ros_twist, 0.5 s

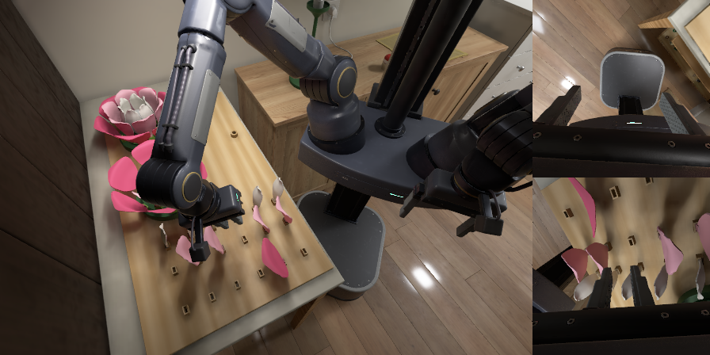R 447 -286 164, -31 18 -93, 51 -79 -32, 22. L 302 101 203, 0 0 -100, 0 -100 0, 100. Base. Camera 666 -121 684, -55 -22 -80, -39 92 2

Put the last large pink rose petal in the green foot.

right_twist: {linear: {x: 0.123, y: 0.193, z: -0.044}, angular: {x: 0.65, y: 0.29, z: 0.86}}
right_gripper: {position: 0.022}
left_twist: {linear: {x: 0.000, y: 0.001, z: 0.000}, angular: {x: 0.00, y: 0.00, z: 0.00}}
left_gripper: {position: 0.100}
cmd_vel: {linear: {x: 0.000, y: 0.000}, angular: {z: 0.000}}
